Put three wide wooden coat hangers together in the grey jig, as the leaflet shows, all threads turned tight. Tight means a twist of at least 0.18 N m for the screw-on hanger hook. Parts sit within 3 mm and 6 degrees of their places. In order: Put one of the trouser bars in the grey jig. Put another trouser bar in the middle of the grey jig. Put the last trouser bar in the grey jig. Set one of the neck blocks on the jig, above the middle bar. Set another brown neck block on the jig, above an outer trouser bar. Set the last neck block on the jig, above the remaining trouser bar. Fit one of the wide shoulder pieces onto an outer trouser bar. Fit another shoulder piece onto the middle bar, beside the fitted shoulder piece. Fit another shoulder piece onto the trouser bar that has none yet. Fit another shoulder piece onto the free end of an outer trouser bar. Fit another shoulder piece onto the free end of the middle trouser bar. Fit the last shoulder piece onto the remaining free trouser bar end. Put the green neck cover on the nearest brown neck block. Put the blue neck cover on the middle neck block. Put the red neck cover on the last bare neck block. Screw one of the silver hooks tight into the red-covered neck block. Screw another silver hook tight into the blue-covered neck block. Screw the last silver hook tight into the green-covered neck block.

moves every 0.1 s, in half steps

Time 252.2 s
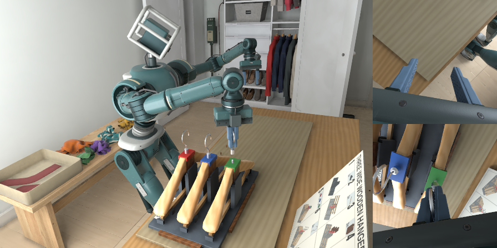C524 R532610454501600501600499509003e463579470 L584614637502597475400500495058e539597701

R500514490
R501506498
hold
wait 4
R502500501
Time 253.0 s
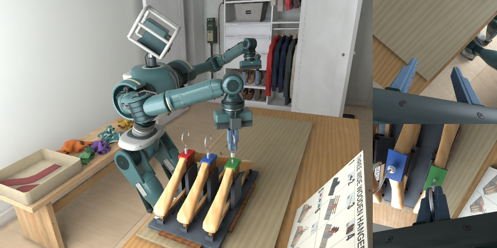C524 R532612453501600500600499509003e462580470 L584614637502597475400500495058e539597701

hold
hold
hold
R500504500
R500510500
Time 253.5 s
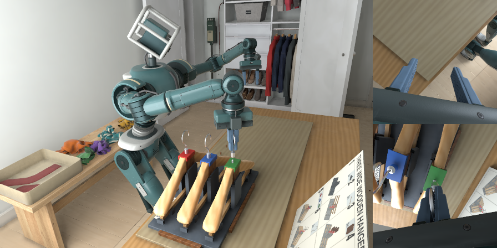C524 R533612453501600500600499509003e462580470 L584614637502597475400500495058e539597701

R498514499
R498516499499500502500
R500516500
R500514500
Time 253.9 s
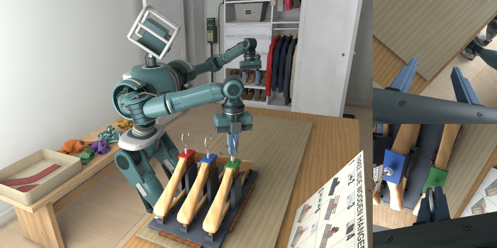C524 R532615453500600499600500509003e462581469 L584614637502597475400500495058e539597701

R500512500
R500508500
R500504500
hold
R500504500
hold
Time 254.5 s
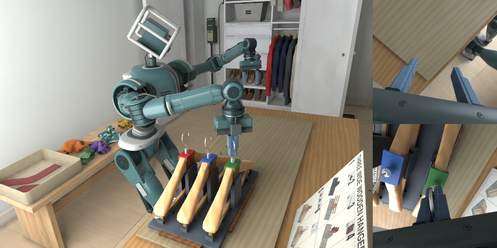C524 R532617453501600499600499509003e462582469 L584614637502597475400500495058e539597701

R500504500500508500500
R500504500500546500500
R500504500500588500500
R500504500500608500500
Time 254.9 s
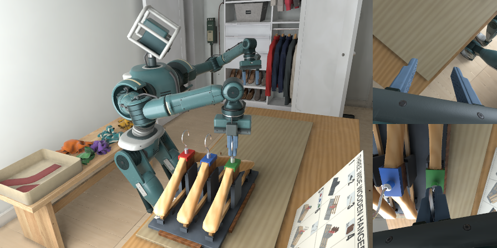C524 R532617453501600500594499467003e462582469 L584614637502597475400500495058e539597701

R502502501500612500500e499492502
R502502501500612500500
R502502501500612500500
R502502501501612498500
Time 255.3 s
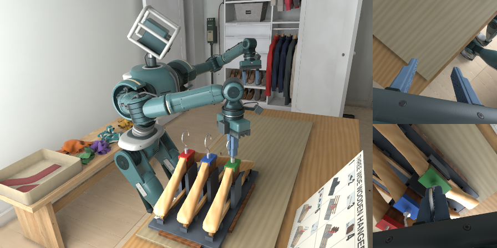C524 R532617453500600500548499413003e462581469 L584614637502597475400500495058e539597701

R502502501500612500500
R502500501500610500500
R500500500498610499500
R500500500498612499500
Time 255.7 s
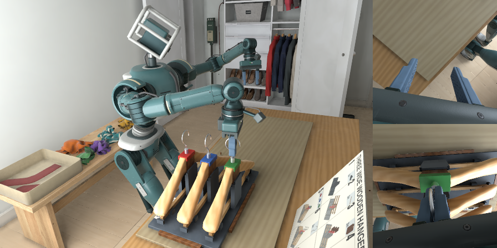C524 R532617453501600499459499409003e461581469 L584614637502597475400500495058e539597701

R500500500500612500500
R501500498500610500500e500490503
R500500500500610500500
R500500500498612499500
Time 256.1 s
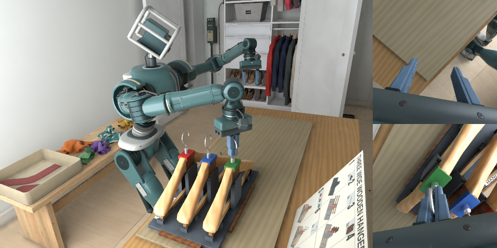C524 R532617453500600500405500468003e461580469 L584614637502597475400500495058e539597701

R500500500500612500500
R500500500500612500500
R500498500500610500500
R500498500500610500500
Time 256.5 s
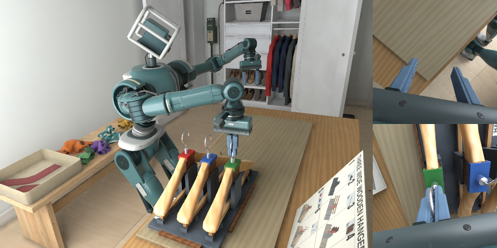C524 R532617453500600500412501548003e461579469 L584614637502597475400500495058e539597701

R500498500500612500500
R500498500500612500500
R500498500500604500540
R500498500500572500540
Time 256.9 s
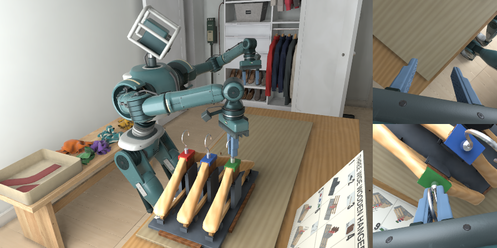C524 R533617453500600500471500596013e461579470 L584614637502597475400500495058e539597701

R500500500500534500540
R500502500500502500540
R500502500500478500500
R500500500500438500500
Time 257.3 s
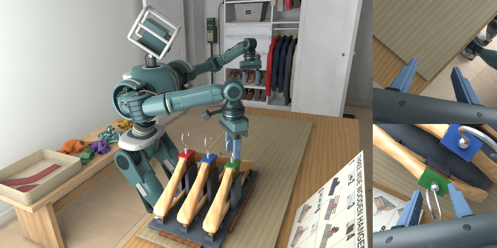C524 R533617453501600500472500596044e461579470 L584614637502597475400500495058e539597701

R500500500500404500500e500496500
R500500500500388500500
R500500500500384500500
R500502500500384500500
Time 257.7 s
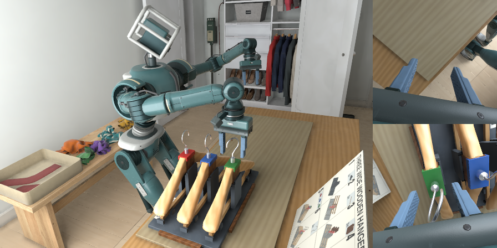C524 R533617453500600500408500539057e461579469 L584614637502597475400500495058e539596701

R500500500500386500500
R500500500500384500500
R500500500500384500500
R500500500500386500500
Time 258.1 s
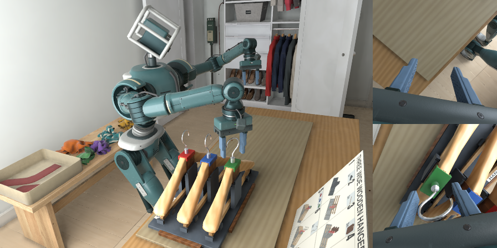C524 R533617453500600500410500456057e462580469 L584614637502597475400500495058e539596701

R500500500498386499500
R500500500498384499500e496498499
R500500500500384500500
R500498500500384500500
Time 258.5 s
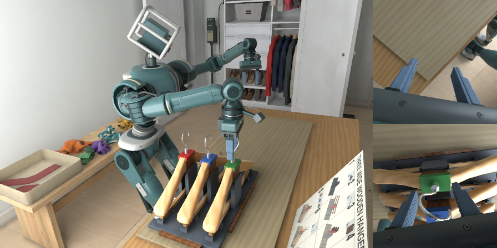C524 R533617453501600499475500403057e461580469 L584614637502597475400500495058e539597701

R500500500500384500500
R500500500500386500500
R500500500500386500500
R500500500500384500500
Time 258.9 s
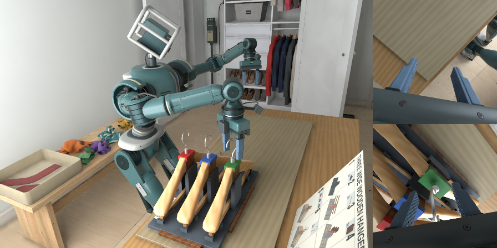C524 R533617453501600500547499412057e461581469 L584614637502597475400500495058e539597701

R500502500499384502500
R498502499499386502500e502494501
R500500500500386500500
R500498500500384500500
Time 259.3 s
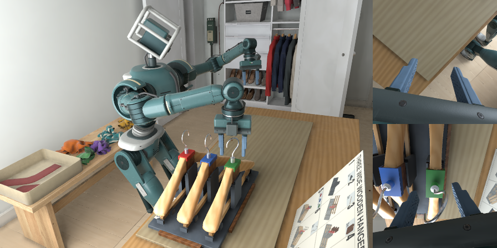C524 R532617453501600499598499478057e461581469 L584614637502597475400500495058e539597700

R500500500502384501500
R500500500502384501500
R500500500500386500500
R500500500500386500500
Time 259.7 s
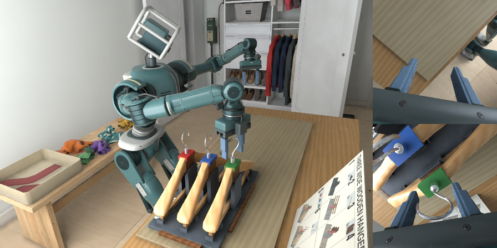C524 R532617453501600500574500568057e462582469 L584614637502597475400500495058e539597700

R500500500500392500460
R502500501500432500460
R500500500500474500460
R500500500500496500460
